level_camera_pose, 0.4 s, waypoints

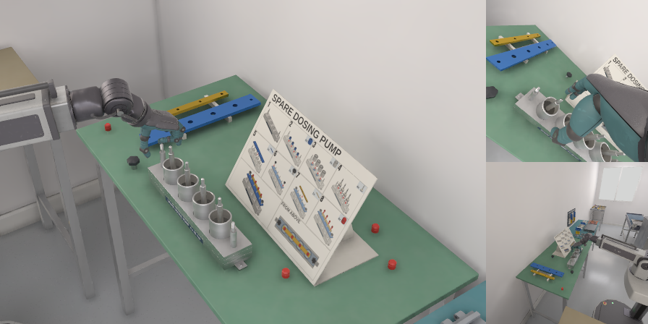R -215 1046 1373, 0 100 0, 79 -1 62, 73, tips 15 4 122, 23 94 122, 6 91 123, -9 32 78, -18 33 70. Base. Camera 1220, -1 63 78, 100 1 0
R446762593500600500579499562073t500500500i500500500m500500500r500500500l500500500 B500500500

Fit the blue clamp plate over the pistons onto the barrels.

R446762593500600500579500562085t500492500i500503499m500507500r499501503l500500501
